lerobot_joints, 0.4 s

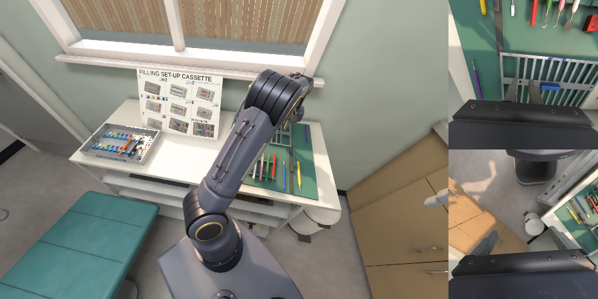R joints -16 13 11 77 -20 99 25, 413 -167 309, 0 0 -100, 0 100 0, 110. L joints -18 42 -42 72 5 64 23, 574 322 96, 8 7 -99, -62 79 1, 22. Torso joints 414. Base. Head 52 52. Camera 20 59 621, 38 49 -78, 78 -62 0
{"right_j1.pos": -16.0, "right_j2.pos": 12.6, "right_j3.pos": 10.5, "right_j4.pos": 76.8, "right_j5.pos": -20.5, "right_j6.pos": 99.5, "right_j7.pos": 24.6, "right_grip.pos": 100, "left_j1.pos": -18.4, "left_j2.pos": 41.6, "left_j3.pos": -42.0, "left_j4.pos": 71.7, "left_j5.pos": 4.6, "left_j6.pos": 63.9, "left_j7.pos": 22.6, "left_grip.pos": 20, "t1.pos": 413.8, "forward.pos": 0.0, "left.pos": 0.0, "turn_left.pos": 0.0, "pan.pos": 51.5, "tilt.pos": 51.6}

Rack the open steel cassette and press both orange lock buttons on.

{"right_j1.pos": -16.0, "right_j2.pos": 12.6, "right_j3.pos": 10.5, "right_j4.pos": 76.8, "right_j5.pos": -20.4, "right_j6.pos": 99.5, "right_j7.pos": 24.6, "right_grip.pos": 100, "left_j1.pos": -14.6, "left_j2.pos": 58.8, "left_j3.pos": -37.9, "left_j4.pos": 43.2, "left_j5.pos": 8.1, "left_j6.pos": 75.3, "left_j7.pos": 30.5, "left_grip.pos": 20, "t1.pos": 413.8, "forward.pos": 0.0, "left.pos": 0.0, "turn_left.pos": 0.0, "pan.pos": 51.5, "tilt.pos": 51.6}
